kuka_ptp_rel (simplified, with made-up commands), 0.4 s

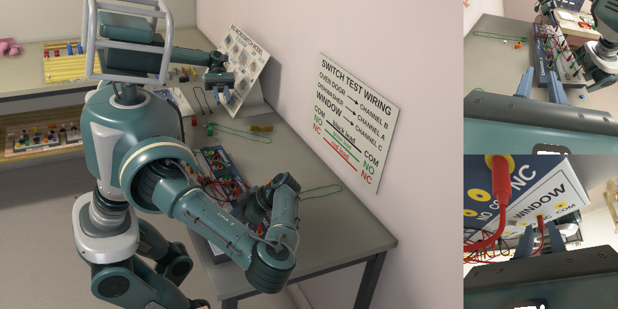R joints 70 63 -85 123 121 -86 -93, 236 -171 896, -62 35 -70, -50 -87 0, 27. L joints 98 76 -111 81 163 -91 76, 402 332 997, -17 -92 -35, -98 18 0, 27. Torso joints 354. Base. Camera -98 -1016 1750, 31 76 -57, 93 -35 3

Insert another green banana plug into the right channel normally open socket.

R: PTP_REL {A1 11.29, A2 -8.07, A3 -1.71, A4 -11.34, A5 7.77, A6 -8.40, A7 21.43}
L: PTP_REL {A1 0.21, A2 0.06, A3 0.08, A4 0.09, A5 -0.02, A6 -0.07, A7 0.27}
SET_torso({t1 -1.7})
